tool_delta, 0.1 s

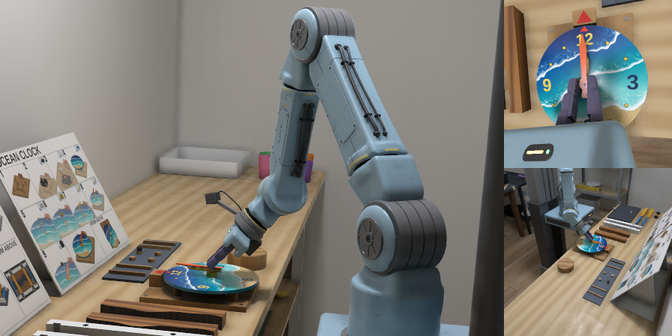R -55 462 1617, -67 74 2, 4 1 100, 13. Base. Camera 534, 1 17 99, 100 -5 0

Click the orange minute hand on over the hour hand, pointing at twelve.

R494500507500499500487 B500500500
